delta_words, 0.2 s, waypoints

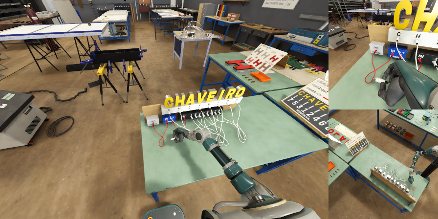R 65 691 384, -56 81 -17, -24 4 97, 1, tips 17 34 106, 19 56 108, 6 44 64, -10 43 57, -22 42 52. Base. Head -11 46. Camera 794, 0 72 70, 100 0 0

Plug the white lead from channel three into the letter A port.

R right 15 up 15 tipnear 2 cw 8 close 1t501507496i502493496m500500499r500500499l500500500 B500500500 E500500
